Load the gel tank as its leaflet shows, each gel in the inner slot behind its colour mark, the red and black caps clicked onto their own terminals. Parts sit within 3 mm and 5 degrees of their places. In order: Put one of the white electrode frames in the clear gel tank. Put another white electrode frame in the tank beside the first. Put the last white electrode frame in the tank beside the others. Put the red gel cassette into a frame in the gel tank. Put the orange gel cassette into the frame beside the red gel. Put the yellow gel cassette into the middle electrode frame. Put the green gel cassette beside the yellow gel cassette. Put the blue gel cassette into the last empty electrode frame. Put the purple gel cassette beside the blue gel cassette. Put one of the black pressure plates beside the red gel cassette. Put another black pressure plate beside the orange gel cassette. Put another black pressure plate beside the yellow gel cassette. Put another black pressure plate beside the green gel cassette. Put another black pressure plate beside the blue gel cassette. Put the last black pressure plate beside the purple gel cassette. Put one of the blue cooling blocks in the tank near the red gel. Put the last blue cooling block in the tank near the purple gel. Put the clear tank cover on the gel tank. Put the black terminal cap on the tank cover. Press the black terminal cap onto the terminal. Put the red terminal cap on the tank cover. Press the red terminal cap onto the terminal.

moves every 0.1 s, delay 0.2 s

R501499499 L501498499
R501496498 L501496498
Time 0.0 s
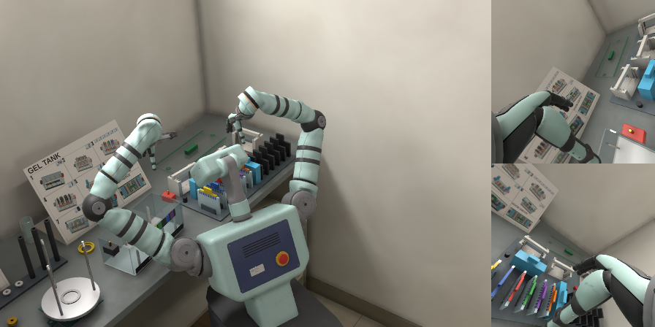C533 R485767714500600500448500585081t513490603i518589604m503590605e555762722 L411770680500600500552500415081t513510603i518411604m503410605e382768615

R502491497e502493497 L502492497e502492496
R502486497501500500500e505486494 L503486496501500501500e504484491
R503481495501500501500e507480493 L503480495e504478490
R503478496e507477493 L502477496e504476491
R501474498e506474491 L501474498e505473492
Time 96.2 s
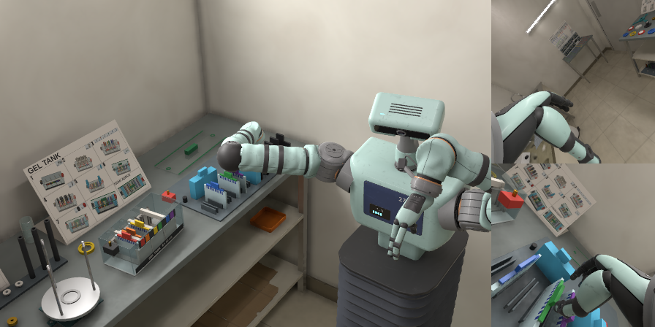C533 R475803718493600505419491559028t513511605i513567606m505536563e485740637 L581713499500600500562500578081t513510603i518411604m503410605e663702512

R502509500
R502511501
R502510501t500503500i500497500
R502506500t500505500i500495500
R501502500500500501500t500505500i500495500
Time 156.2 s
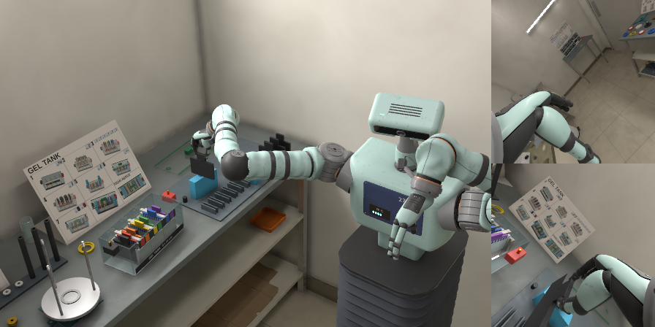C533 R454778702493600505417491555020t513516605i513560605m505537553e489738619 L581714499500600500562500578081t513510603i518411604m503410605e663702512

R465494464500499501500
R465495464
R465495464500498500500
R465494464
R465494463499499501500
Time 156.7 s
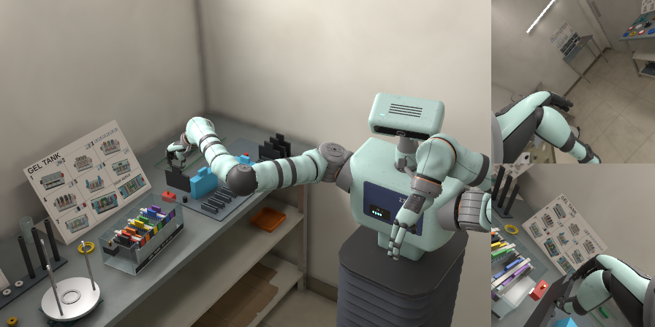C533 R434776681493600505416491553020t513516605i513560605m505537553e494741606 L581714499500600500562500578081t513510603i518411604m503410605e663702512

R465495463499499501500
R465495463500499501500
R466495464500498501500
R468497467
R472500472
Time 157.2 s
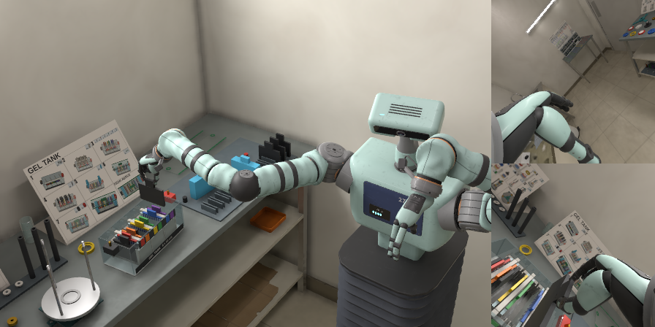C533 R412774656493600505414492551020t513516605i513560605m505537553e495744603 L581714499500600500562500578081t513510603i518411604m503410605e663702512

R482509481
R491517490
R497516497
R501511500
hold
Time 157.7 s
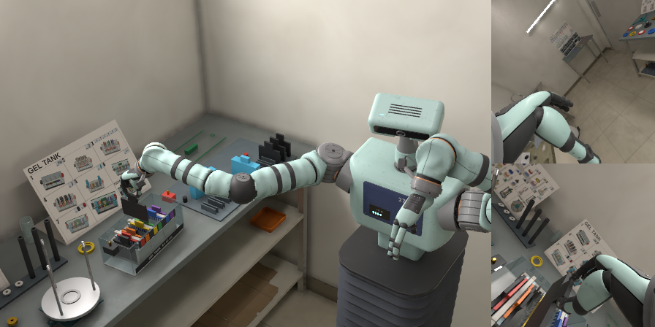C533 R401780644493600505414491550020t513516605i513560605m505537553e493748606 L581714499500600500562500578081t513510603i518411604m503410605e663702512

R502499501
hold
R502498500
hold
hold
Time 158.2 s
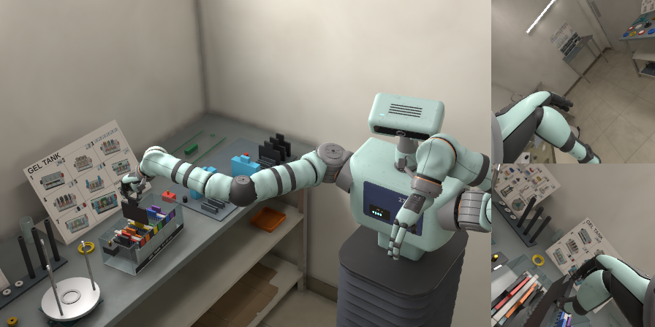C533 R401782645492600504414491550020t513516605i513560605m505537553e493750605 L581714499500600500562500578081t513510603i518411604m503410605e663702512

R502501501
R502506502499500499500
R502512501
R502516501
R501516500
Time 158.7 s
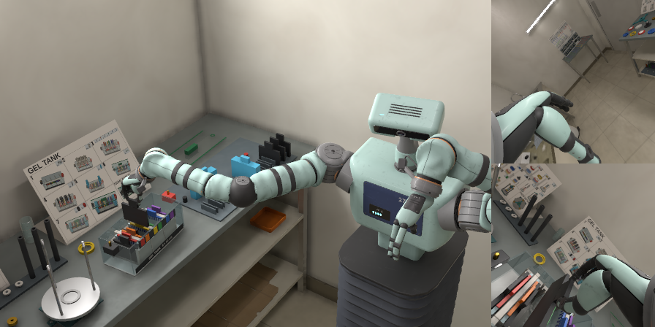C533 R402784645493600504414492550020t513516605i513560605m505537553e493751606 L581714499500600500562500578081t513510603i518411604m503410605e663702512

R501514500
R502510500
R502507501
R502505501
R502504500
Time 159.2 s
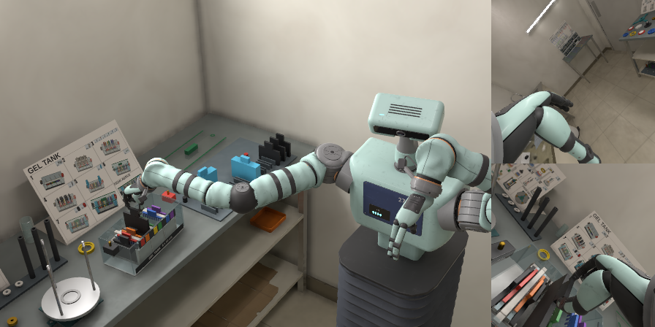C533 R402793645493600504414493550020t513516605i513560605m505537553e493757605 L581714499500600500562500578081t513510603i518411604m503410605e663702512

hold
R501499500
hold
hold
R502507500
R502516500
